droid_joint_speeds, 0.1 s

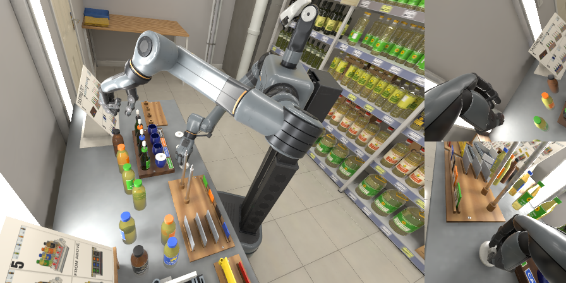R joints 28 20 -69 101 31 -53 2, 394 131 28, 1 0 -100, 27 96 0, 6, tips 17 34 123, 25 59 125, 6 54 124, -13 40 64. L joints 53 106 -39 118 87 -65 42, 558 378 454, 1 0 -100, -100 -9 -1, 18, tips 17 -30 123, 25 -64 125, 6 -64 124, -13 -40 66. Torso joints 768. Base. Camera 281 859 815, 0 -77 -64, -98 -14 17

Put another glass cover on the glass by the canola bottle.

[0.12, 0.02, 0.14, 0.11, 0.11, -0.18, 0.07, 1.00, -0.002, 0.011, -0.003, 0.000, 0.000, 0.000, 0.000, 0.000, 0.000, 0.000, 0.000, -0.009, 0.00, 0.00, 0.00, -0.01, 0.00, 0.00, 0.00, 0.82, 0.000, 0.000, 0.000, 0.000, 0.000, 0.000, 0.000, 0.000, 0.000, 0.000, 0.000, 0.000, 0.000, 0.000, 0.000, 0.00]
